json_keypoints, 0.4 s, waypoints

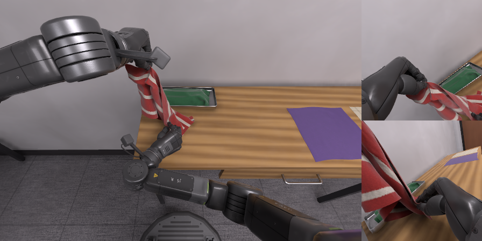R 443 43 886, 90 5 -42, 18 -94 28, 0, tips 13 41 125, 22 48 125, 4 50 126, -12 47 122, -27 49 109. L 468 91 1130, 42 -8 -90, -89 15 -43, 0, tips 14 -43 124, 20 -52 126, 2 -48 126, -13 -47 122, -28 -49 110. Base. Head 0 50. Camera 87 2 1379, 61 0 -79, 0 -100 0
{"right": {"points": [334.8, 37.7, 937.0, 441.5, 52.9, 883.3, 445.2, 34.0, 888.9], "thumb": [12.8, 41.1, 124.7], "index": [22.3, 48.2, 125.0], "middle": [3.8, 50.1, 125.7], "ring": [-12.2, 46.6, 121.8], "little": [-27.2, 49.1, 109.5]}, "left": {"points": [418.2, 100.0, 1238.7, 459.5, 92.3, 1125.8, 477.3, 89.2, 1134.3], "thumb": [13.8, -42.7, 124.3], "index": [19.5, -52.1, 126.1], "middle": [1.9, -47.9, 125.9], "ring": [-12.6, -47.0, 121.7], "little": [-27.5, -49.0, 109.5]}, "base": [0.0, 0.0, 0.000], "head": [0.000, 0.872]}

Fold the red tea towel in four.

{"right": {"points": [334.7, 28.3, 942.0, 440.3, 44.4, 886.3, 444.5, 25.9, 892.4], "thumb": [18.1, 71.2, 110.7], "index": [18.7, 32.4, 118.0], "middle": [4.7, 41.0, 121.1], "ring": [-12.2, 46.5, 121.8], "little": [-27.1, 49.0, 109.5]}, "left": {"points": [418.1, 99.9, 1238.8, 459.4, 92.3, 1125.9, 477.3, 89.2, 1134.5], "thumb": [18.2, -71.3, 109.9], "index": [19.5, -33.4, 118.0], "middle": [4.7, -38.7, 120.6], "ring": [-12.6, -46.5, 121.7]}, "base": [-0.1, 0.1, 0.000]}
